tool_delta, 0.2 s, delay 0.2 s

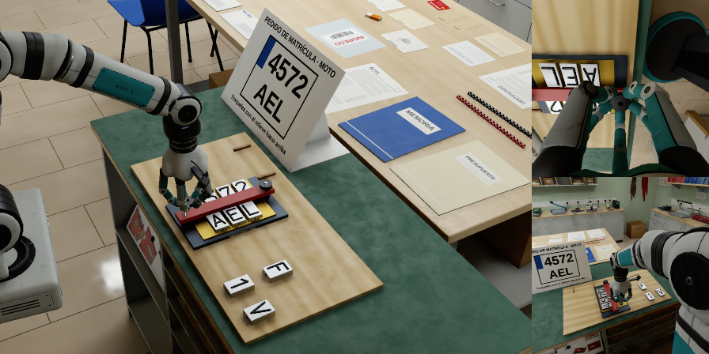R -163 1024 1216, 0 100 -1, -91 1 42, 26, tips 0 -21 146, 19 -7 146, 12 17 146, -13 17 146, -19 -6 146. Base. Camera 1990, 1 62 79, 100 -1 0

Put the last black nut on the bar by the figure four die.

R482532508500498429485t500512493i485506491m490486491r509485491l515505491 B500500500
